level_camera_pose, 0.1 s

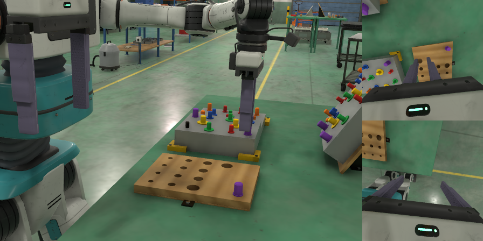R -176 168 586, 0 100 0, -27 0 -96, 128. L 155 274 900, 0 100 0, -27 0 -96, 29. Base. Camera 413, 1 29 96, 100 -3 0
R456542396500600500473500404128 L539569475500600500473500404029 B500500500

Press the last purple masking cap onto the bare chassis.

R456542397500600500473500404128 L536573464500600500472500404029
